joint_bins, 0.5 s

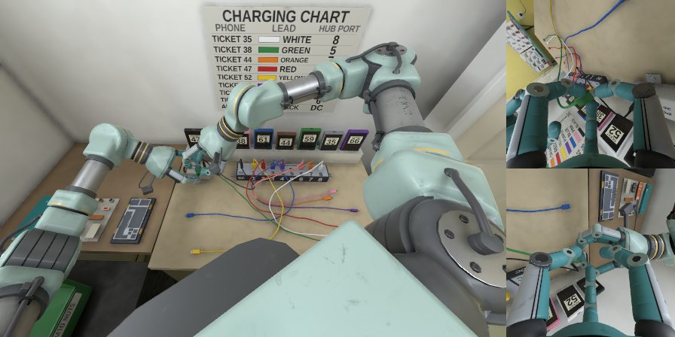R joints 97 52 -102 128 86 -54 71, 473 -111 186, 35 51 -78, 80 28 54, 32, tips 0 -24 146, 21 12 146, -21 12 146. L joints 61 4 -53 58 134 -110 -43, 498 -104 111, -44 -66 -61, 34 51 -79, 17, tips 0 16 131, 15 -7 132, -15 -7 132. Torso joints 486. Base. Head -33 50. Camera 92 -44 597, 54 -35 -77, -54 -84 0

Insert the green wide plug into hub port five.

129 117 119 103 161 120 99 31 128 131 127 125 126 126 131 126 126 128 128 128 128 128 128 128 3 128 128 128 128 128 128 128 128 128 128 128 128 128 128 128
